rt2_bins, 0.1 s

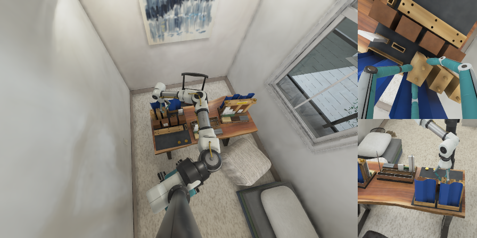R 661 -231 964, -6 2 -100, 32 95 0, 46, tips 0 -19 196, 33 11 198, -32 11 198. Base. Camera 34 -40 2010, 39 -22 -89, -50 -86 0

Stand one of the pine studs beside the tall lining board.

0 123 118 144 128 128 128 210 128 128 128 128 128 128 128 128 128 128 128 128
